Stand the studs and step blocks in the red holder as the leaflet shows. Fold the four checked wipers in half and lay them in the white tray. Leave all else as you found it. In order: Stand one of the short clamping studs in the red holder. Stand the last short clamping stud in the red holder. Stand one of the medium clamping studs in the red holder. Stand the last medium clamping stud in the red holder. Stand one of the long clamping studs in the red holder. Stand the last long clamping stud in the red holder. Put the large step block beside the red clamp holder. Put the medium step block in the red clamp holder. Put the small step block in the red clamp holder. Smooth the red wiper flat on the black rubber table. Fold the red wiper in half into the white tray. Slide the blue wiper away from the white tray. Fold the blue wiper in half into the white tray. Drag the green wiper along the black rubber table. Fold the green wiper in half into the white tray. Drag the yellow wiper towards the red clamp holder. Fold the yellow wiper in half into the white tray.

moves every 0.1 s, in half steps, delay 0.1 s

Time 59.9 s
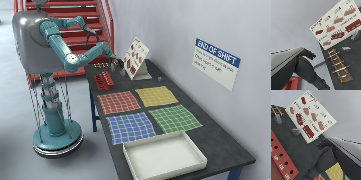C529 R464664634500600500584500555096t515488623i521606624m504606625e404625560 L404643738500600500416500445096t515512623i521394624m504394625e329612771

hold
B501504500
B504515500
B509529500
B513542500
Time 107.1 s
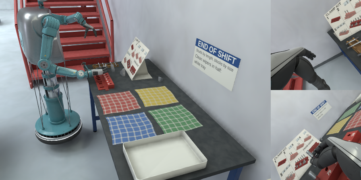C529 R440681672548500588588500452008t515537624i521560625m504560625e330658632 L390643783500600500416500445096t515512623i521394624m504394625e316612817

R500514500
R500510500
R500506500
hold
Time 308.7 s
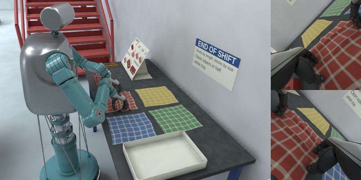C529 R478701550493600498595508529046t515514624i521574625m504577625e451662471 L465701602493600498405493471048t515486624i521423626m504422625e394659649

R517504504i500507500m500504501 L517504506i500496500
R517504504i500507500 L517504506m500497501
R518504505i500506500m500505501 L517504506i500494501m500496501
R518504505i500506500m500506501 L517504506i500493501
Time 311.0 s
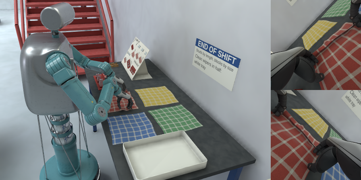C529 R486700552494600498596506528037t516522624i521573625m504575625e454661474 L472700604494600498404493472041t516480624i521425626m504424625e398658648

R511500506502504496500t499498500i500501500m500498500 L508500503502502496500t499500500i500501500m500501500
R510500505i500499500m500501500 L510500505502502496500t500495499i500504499m500502499
R508500506500502497500t500502500i500498500m500500501 L507500505500502497500t500503500i501500500m500502500
R507502505t500500501i500499500m500499500 L506502503t500501500m500500501
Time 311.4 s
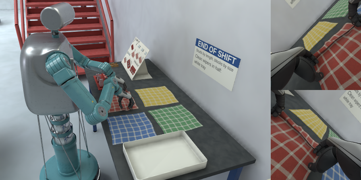C529 R488700554497600499596503526036t515522624i521571625m504574625e454661476 L475700605497600499404497473033t515476624i521429625m504427625e398657649

R503506503t500502500i500499500m500499500 L504504502t500497500i500502500m500501500
R501508499t500507499i500496499m500498500 L501506499t500501500i500499500
R501508499t500499500i500501500m500499501 L500506500t500497500i499502500m500502500
Lt500502500i500499500
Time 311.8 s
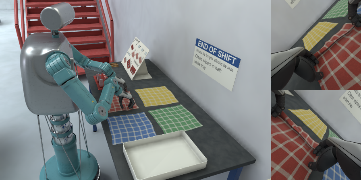C529 R489701554497600499596503526029t515526624i521568625m504572625e454661476 L475701605497600499404497473033t515476624i521429625m504427625e398657649

Ri500504501 L500502500
Ri500504501
hold
hold
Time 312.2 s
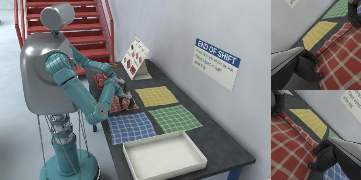C529 R489701554497600499596503526035t515522624i521572625m504571625e454661476 L475701605497600499404497473034t515477624i521429625m504428625e398658649

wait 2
L500502500
hold
L500504500
L500504500
L500506500
hold
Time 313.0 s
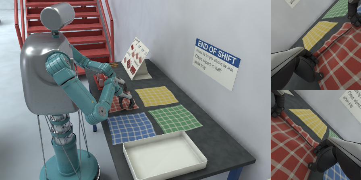C529 R489701554497600499596503526035t515522624i521572625m504571625e454661476 L475702605497600499404497473034t515477624i521429625m504429625e398658648

L500504500500500500500
Ri499500500 Lt500499500i500501500m500501500
L497504500t500497500
L496504498t501490498i500505499m500503499
L494504500t501482496i499511498m500506499
L493504498t502475492i499516496m500510497
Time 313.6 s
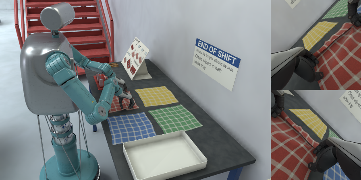C529 R489701554497600499596503526035t515522624i520572625m504571625e454661476 L475702605498600499404498473029t515474624i521430625m504429625e397658648

Lt502479493i499514496m500510498
L496502498i500510497m500508498
Ri501500501 L496502498t500496499i500505499
L496502498t500501501i500503500m500502500
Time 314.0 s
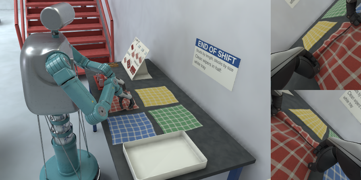C529 R489701554497600499596503526035t515522624i520572625m504571625e454661476 L474702605497600499404497473000t517453618i520443622m504441622e397658649

Ri501500500 L496504498t498515506i501491503m500495503
L496506498i501494503m500497503
L494506500t499509504m500496502
L493506498t500502502i500499501m500499501
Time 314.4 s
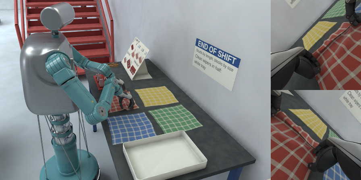C529 R489701554497600499596503526035t515522624i521571626m504571625e454661476 L473702605498600499404498473003t516458621i521441623m504440624e396658649

Lt500496499i500503499m500501500
L493506498t501490497i499508498m500504499
L490506498t501486494i499511496m500506498
Lt502485494i499511496m500507498
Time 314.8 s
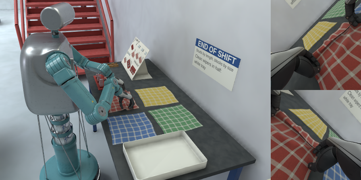C529 R489701554497600499596503526035t515522624i522571626m504571625e454661476 L473702605498600499404498473000t516455621i521443624m504439624e396658649

Ri499500500 L493504498t502485493i500512495m500506498
L494504500i500514494m500504498
L493506498t503485493i500515494m500504499
L493504498i499515494m500504499
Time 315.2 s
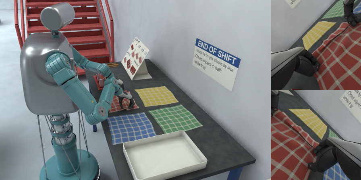C529 R489701554497600499596503526035t515522624i521571625m504571625e454661476 L472702605498600499404498473000t515450620i521443624m504445622e395659649

Ri500501500
Lt503485492i498516493m501504498
L497506500m501504498
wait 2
Ri501500500
hold
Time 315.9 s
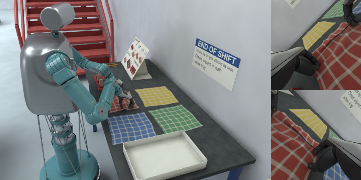C529 R489701554497600499596503526035t515522624i521571625m504571625e454661476 L471702604498600499404498473000t516449620i522443624m505447622e395659649

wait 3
R499496501t500499500i500502500m500502500 L497502500t502488494i498515494m500503499
R499492501t500498500i500503500 L497498500t501499500i499508498m500499501
R500488500m500502500 L499492501t500514503i500498500m500493502
R500484500t500498500m500502500 L500484503t500516504i501497501m500493502
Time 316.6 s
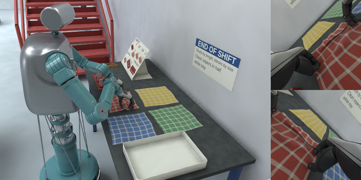C529 R489700554497600499596503526038t515521624i522573625m504573625e454661476 L471702604497600499404497473000t515451621i521443625m504446623e395659649

R500482500 L501482501t500518503i500492501m500490502
R500482500t500498500i499502500m500503500 L500482500t500509502i500496501m500496501
R500484500t500498500 L500484500t500509501i500493500m500493500
R500486500501502499500t500498500i500502500 L500484500t500503500i500498500m500498500
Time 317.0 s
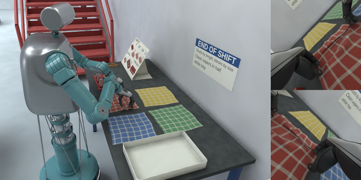C529 R489696554497600499596503526041t515519624i521575625m504575626e455660476 L471698604497600499404497473016t515468624i521437625m504437625e396658649

R497490500t500496500i500503500m500503500 L497490500500500497500t500507500i500493500m500493500
R494496500500500497500t500497500i500502500m500502500 L494496497t500502500i500498500m500499500
R493500498500498497500t500495500i500504500m500504500 L493500498500500497500t500507500i500494500m500494500
R492502500500498497500t500498500i500502500m500502500 L493500498501500499500t500502500i500498500m500498500
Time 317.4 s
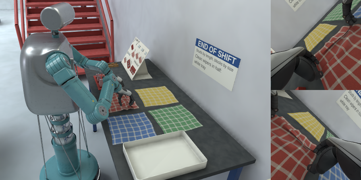C529 R488695554499600500597501526048t515516624i521578625m504578626e455660476 L470696604499600499404499473027t515474624i521432625m504432625e395658650

R492502500502500496500t500495500i500505500m500505500 L493500498503500497500t500507500i500493500m500493500
R493502501502500496500t500498500i500502500m500502500 L493500498502500496500t500502500i500498500m500498500
R494502500t501495500i500505500m500505500 L493502498t500507500i500494500m500493500
R494502500500498497500t501498500i500502500m500502500 L493502498500498497500t500502500i500499500m500498500
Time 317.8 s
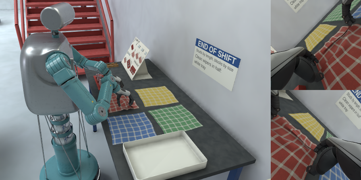C529 R487695554501600501596499526055t515512624i521582625m504582626e454661475 L469696604501600500404501473037t515479624i521427625m504427625e394658650

R492502500t500494500i500506500m500505500 L494502500t500507500i500493500m500493500
R492502500502500496500t500498500i500502500m500502500 L493500498502500496500t500502500i500498500m500499500
R492502500t500494500i500506500m500506500 L493500498t500507500i500493500m500494500
R493502498500500497500t500498500i500502500m500502500 L493500498t500502500i500499500m500499500
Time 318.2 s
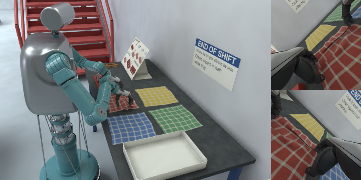C529 R485695554503600501596496527064t515508624i521587625m504586626e453662475 L467696604503600501404504473047t515484624i521422625m504422625e392659650

R493502498500498497500t500494500i500505500m500506500 L494502500501498499500t500507500i500494500m500493500
R494502500502498496500t500497500i500502500m500502500 L493502498502498496500t500502500i500499500m500498500
R493502501t500494500i500506500m500506500 L493500498t500507500i500493500m500493500
R492502500500500497500t500497500i500503500m500503500 L493500498500500497500t500502500i500498500m500499500
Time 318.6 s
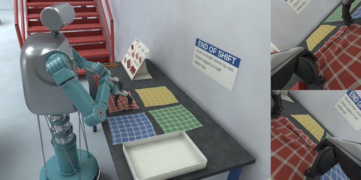C529 R484696554506600502596494528075t515502625i521592626m504592626e451662474 L466697603506600502404506472058t515490624i521417626m504416625e391659650

R492502500500500497500t500494500i500505500m500506500 L494502500500500497500t500507500i500493500m500494500
R493500498502500496500t500497500m500503500e500498494 L493502498502500496500t500502500i500498500m500498500
R493500498t500495500i500505500m500505500 L493500498t500507500i500493500m500493500
R494502500500498497500 L493500498501498499500t500503500i500498500m500498500
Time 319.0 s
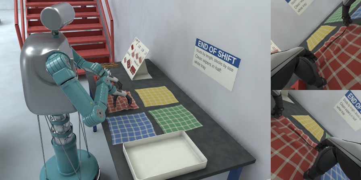C529 R482696554508600503596491528085t515497624i521597626m504597626e451662473 L465697603508600502404508472067t515494624i521412626m504412625e389660650

R493502501500498497500t500495500i500504500m500505500 L493500498500498497500t500508500i500493500m500493500
R492502500502500496500 L493502498500500497500t500503500i500498500m500497500
R492502500t500496499i500504499m500504499 L493502498502500496500t500507500i500493500m500492500
R493502498500500497500m500503499 L493502498t500503500i500497500m500497500
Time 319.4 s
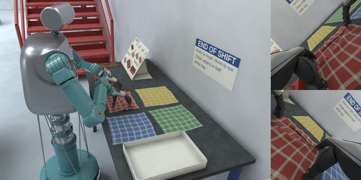C529 R481696554511599503595489528095t515492624i521602625m504602626e450663472 L463697603510600503405510472080t515501624i522406626m504406625e388660650

R494504500500498497500t500497499i500503499m500503500 L494504500t500508500i499495500m500492500
R494508500t500499500i500501500 L497506500501500499500t500503500m500497500
R497510500t500498499i500502499m500502500 L497510500t501507499i500493499m500492500
R500512500 L499512499i500494499
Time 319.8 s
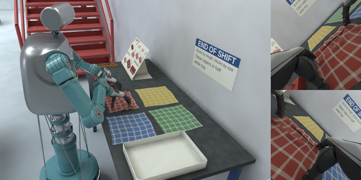C529 R480697554512599504595488529096t515489623i521605624m504605625e449663472 L463698603511599504405512472093t515508624i521400626m504399626e387660650

R500512500i500501500 L500512500
R500508500 L500508500
R500504500 L500504500
hold
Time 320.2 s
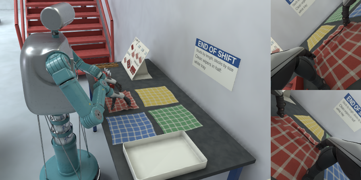C529 R480699554512599504595488529096t515487622i521605624m504606625e448664471 L462700603511599504405512472096t516512623i521396625m504394626e386661650

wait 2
R500502500
R501504501 L500502500
R501504501 L501504501
R500504500 L501506501
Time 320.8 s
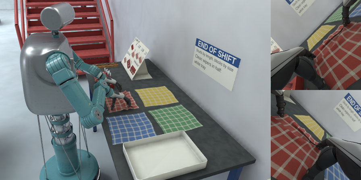C529 R480700554512599503595488529096t515487622i521606624m504606625e448664471 L462700603511599504405512471096t516512623i521396625m504394626e386661650

R500504500 L500506500
R501506499 L500506500
R500506500
R496506498t501501501 L496506498
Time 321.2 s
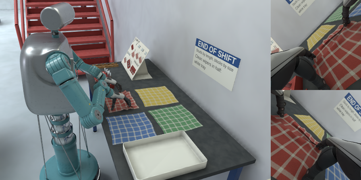C529 R480701554512599504595488529096t515487622i521606624m504606625e448664471 L463701603511599504405512471096t515513623i521396625m504394626e386661650

R492504497 L492506497t500499500
R485504495 L485506495
R480506493 L479506495
R478508493 L475508493t500503499
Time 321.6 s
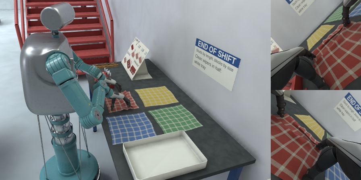C529 R478701553512599504595488529096t515491624i521606624m504606625e447664471 L461701602511599504405512471096t515508624i521396625m504394626e384661650

R476508492t501496498 L475510493t500506498
R473510492t501493498 L475510493t501507497
R473510492t501490497 L473510492t501510496
R473510492t501489496 L472510493t501512495
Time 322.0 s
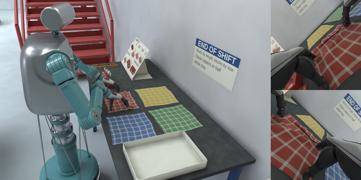C529 R475701552512599504595488529096t515495625i521606624m504606625e445665470 L458701601511599504405512471095t515505625i521396625m504394626e383662650

R473510492t501486495 L473508492
R473510492t502486495 L473508492t501508497
R475508490t501488496 L475508493
R476506492t503490496 L476508495
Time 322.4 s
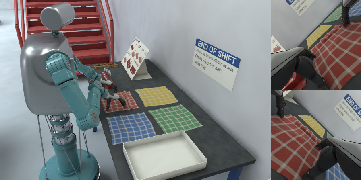C529 R470701551512599504595488529096t516488623i521606624m504606625e443666468 L453701600511599504405512471096t515512622i521396625m504394626e379662649

R478508493t501492497 L478508493
R482508495t500495497 L480508493
R487506495t500498499 L485508495
Rt500498499
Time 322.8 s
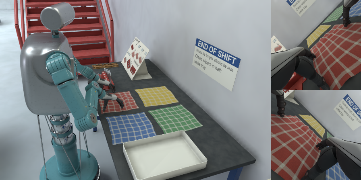C529 R467701550512599504595488529096t516483621i521606624m504606625e441666468 L450701599511599504405512471096t515510623i521396625m504394626e378663649

Rt499499499
Lt502507497
Rt499497498
Rt498497498i500499500
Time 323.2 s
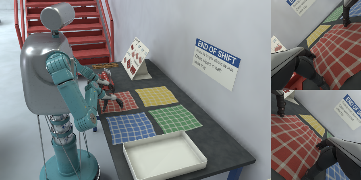C529 R467701550511599504595488529096t516485621i521606624m504606625e441666468 L450701599511599504405511471096t515510623i521396625m504394626e377663649

R496504498 L493506498
R496500498t498499499m500499500 L494502500t501505498i500499500m500501500
R497496497t498500499 L496498498
R500494497500500500500t499504502i500498501m500497500 L500494500500500500500t500499501i500501500m500502499
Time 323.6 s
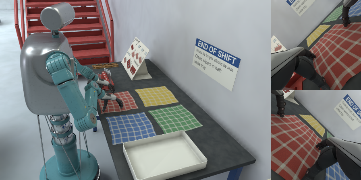C529 R466701550511599504595488529096t514484620i521605624m504606625e441667468 L449701599511599504405511471096t516514621i521396625m504394626e377663649

R507494499498500504500t500506503 L506494500498500504500t499493504i500503501m500501500
R511494500498500507500t501507504i500497501m500497500 L514496503498498507500t499488505i500506502m500502501
R514496501497498508500t501505502i500495501m500499500 L520498504497498508500t499497501i500502500m500501500
R516498499497498511500t501508503i500493502m500498501 L520498504495500510500t500495501i500505501m500503500
